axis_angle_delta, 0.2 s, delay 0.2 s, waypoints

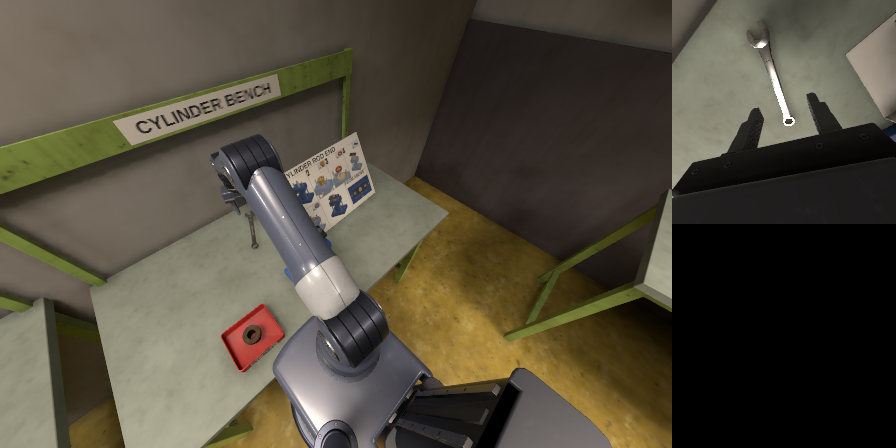R 667 -44 125, 0 0 -100, -39 -92 0, 60. Base. Camera -3 102 780, 46 -42 -78, -68 -73 0

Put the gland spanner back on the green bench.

position: -1.9 -0.4 5.0; rotation: 0.14 0.94 -0.32 0.4
base: 0.1 0.0 0.0
